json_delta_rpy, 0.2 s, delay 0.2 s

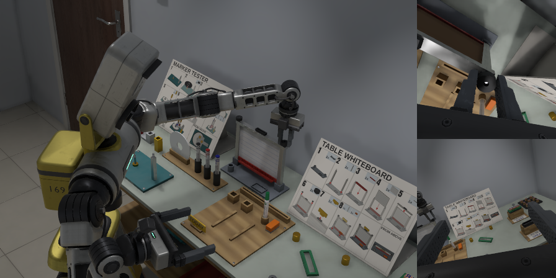R 345 -298 480, 81 58 -7, 57 -82 -10, 110. L 552 479 225, 1 0 -100, 92 -39 1, 25. Base. Camera 468 -1180 1310, -10 83 -55, 99 13 2

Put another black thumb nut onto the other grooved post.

{"left": {"position": {"x": 0.1, "y": 0.1, "z": 0.0}, "rotation": {"roll": -0.3, "pitch": 0.2, "yaw": -23.1}, "grip": 0.18}}
